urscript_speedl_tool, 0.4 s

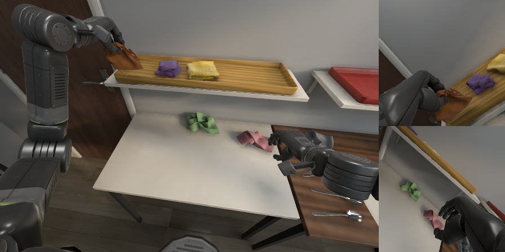R 288 427 302, -1 94 34, -3 -34 94, 30, tips 15 24 124, 21 69 125, 4 69 125, -13 70 121, -27 71 110. L -236 187 545, 11 82 56, -17 57 -81, 6, tips 14 -38 124, 21 -59 126, 3 -58 127, -13 -51 122, -28 -52 109. Base. Head 8 46. Camera 708, 0 72 69, 100 0 0

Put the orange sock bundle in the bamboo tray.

speedl(in_tool([-0.001, 0.001, 0.001, 0.00, 0.00, 0.00]), a=5) # right
rq_move(173) # right
set_thumb([0.000, 0.000, 0.000]) # right
set_index([0.000, 0.000, 0.000]) # right
set_middle([0.000, 0.000, 0.000]) # right
set_ring([0.000, 0.000, 0.000]) # right
set_little([0.000, 0.000, 0.000]) # right
speedl(in_tool([-0.013, -0.141, 0.097, 0.01, 0.00, -0.04]), a=5) # left
rq_move(255) # left
set_thumb([0.000, 0.000, 0.000]) # left
set_index([0.000, 0.000, 0.000]) # left
set_middle([0.000, 0.000, 0.000]) # left
set_ring([0.000, 0.000, 0.000]) # left
set_little([0.000, 0.000, 0.000]) # left
set_base([0.000, 0.000, 0.000])
set_head([0.00, 0.00])
